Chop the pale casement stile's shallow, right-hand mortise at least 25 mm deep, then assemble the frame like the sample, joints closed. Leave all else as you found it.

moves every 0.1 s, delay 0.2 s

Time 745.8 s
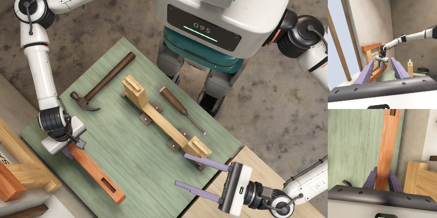C577 R426749262502595468430478432036e411671358 L511688248406500533533500594064e635672268

R532459500488498483500e493501524
R531460499487497484500e494502524
R527467501487497484500e495504524
R524471502488497484500
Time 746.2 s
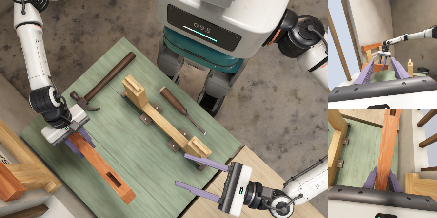C577 R438734262523585454428483433036e408671367 L511688248406500533533500594064e635672268

R521474503488498483500 L498499501500501500500
R519475504488498484500 L494499503500502500500
R517477504488497484500 L485500506500505500500
R517477504488497484500 L476500508500508500500
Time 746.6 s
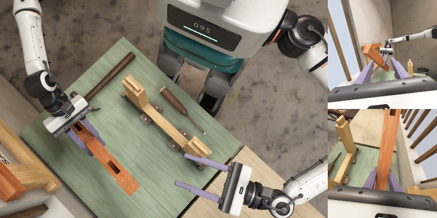C577 R449721263545567440427488432036e406674377 L511688248406500534534500594064e634672268

R517477504489498484500 L467500511500511500500
R518476505489498484500 L462499514500512500500
R517476506488497484500 L460499515500513500500
R516476506488497485500 L460499514500513500500
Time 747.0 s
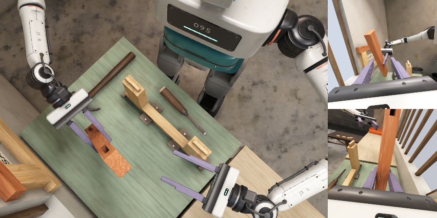C577 R458710265562539432428494431036e406682386 L499688252412500547547500588064e618674260

R516477506489497485500 L462499514500513500500e446499491
R515478506490497486500 L466499513499511500500e447498494
R511483504493498490500 L474499509499508500500e460500499
R507488503496499494500 L484500506500505500500e472501500
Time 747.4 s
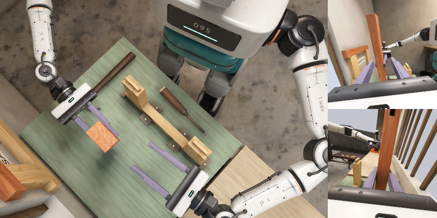C577 R465700267571510430430498429036e409691389 L482687258423500564564500577064e593674255

R504493502498500497500 L493500503
R502497501499500499500 L498500501500500500500
L500499500500500500500
hold
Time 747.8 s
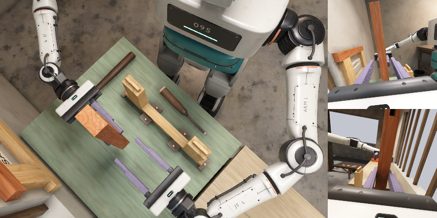C577 R467697268572501430430499428036e409693390 L475687260428500569569500572064e586674255

hold
L501500500
hold
hold
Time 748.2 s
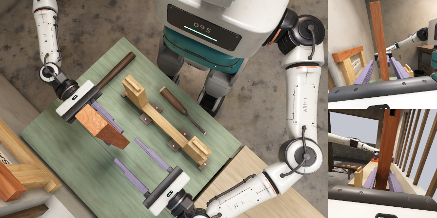C577 R467696268572501431431499428036e409693390 L475687260428500569569500572064e585674255

L501500500
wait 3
L497501505
L492501509500500501500
L487501514
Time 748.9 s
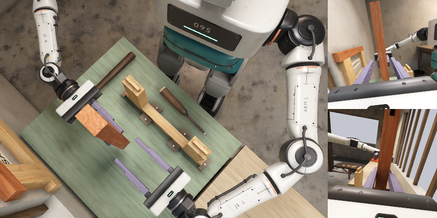C577 R467696268572501431431499428036e409693390 L476687260428500569569500572064e586674255

L483501517
L481501520
L481500519
L484500516
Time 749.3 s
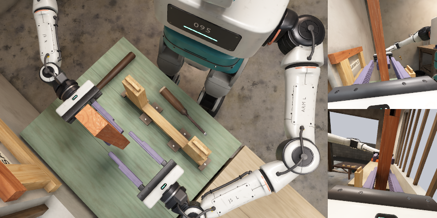C577 R467696268572501431431499428036e409693390 L470688266428499569569500572064e584675255

L487500513
L491500509
L495499506
L498499503
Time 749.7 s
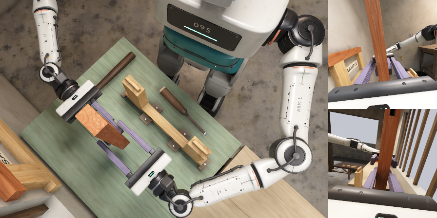C577 R467696268572501431431499428036e409693390 L463688273428499569569500572064e580676256

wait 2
L500500500500500500460
L500500500500500500460
L501500500500500500460
hold
